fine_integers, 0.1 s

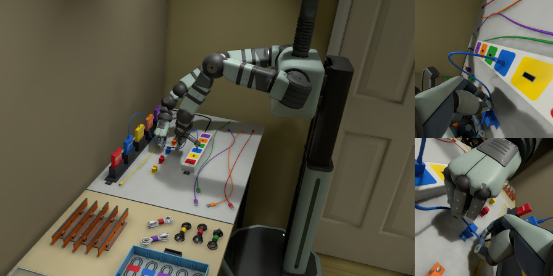R 566 31 18, -1 1 -100, 13 99 1, 0, tips 15 34 91, 16 44 91, 5 38 53, -8 36 47. L 498 36 32, 34 -4 -94, 13 99 0, 0, tips 13 -35 105, 15 -42 105, 5 -38 53, -9 -37 47. Base. Camera 252 1654 945, 7 -88 -46, -99 -12 10
56563,3118,1826,-2003,-31229,-95,0,1480,3364,9073,1592,4417,9145,540,3809,5270,-833,3599,4691,49792,3635,3163,1837,27909,-299,0,1269,-3476,10490,1503,-4203,10526,512,-3784,5286,-855,-3650,4667,0,0,0

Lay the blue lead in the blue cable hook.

56791,3069,992,-2037,-31262,-92,0,1546,4011,8703,1673,3818,8778,540,3732,5340,-831,3604,4687,49540,3660,2257,1838,27951,-315,0,1401,-4784,9982,1671,-2958,10003,512,-3786,5277,-850,-3583,4713,-9,-1,1
